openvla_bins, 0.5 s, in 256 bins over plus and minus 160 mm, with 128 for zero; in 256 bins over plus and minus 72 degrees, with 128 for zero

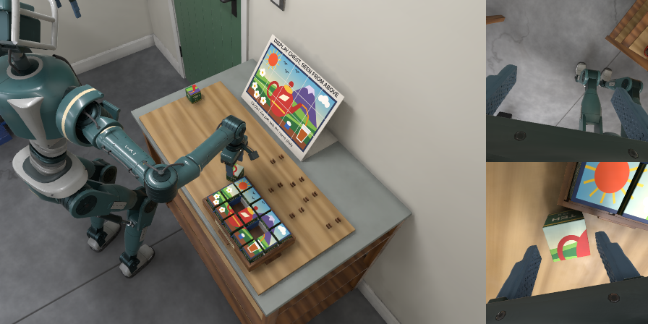R -29 13 1382, 0 59 81, -46 72 -52, 64. L -707 -616 1571, 0 59 81, 81 47 -35, 110. Base. Camera 2011, 0 -59 -81

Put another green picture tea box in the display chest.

128 133 136 128 128 129 100 128 128 128 128 128 128 255 128 128 128
